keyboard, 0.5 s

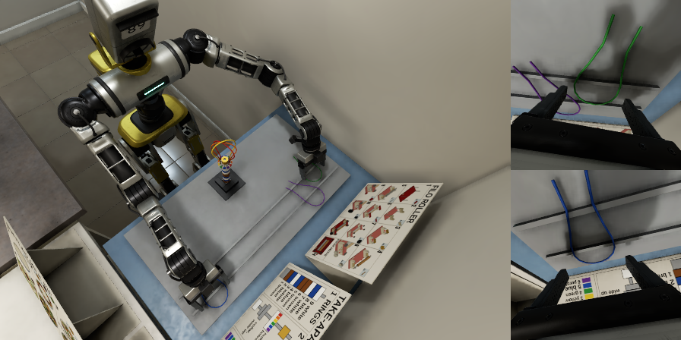R -75 917 6, 35 87 -35, 71 0 71, 100. L 298 936 465, 27 91 -30, 79 -3 61, 96. Base. Camera 984, 6 90 44, 100 -6 0

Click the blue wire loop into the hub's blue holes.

L> a2 r1 w2 k6 q6 l3
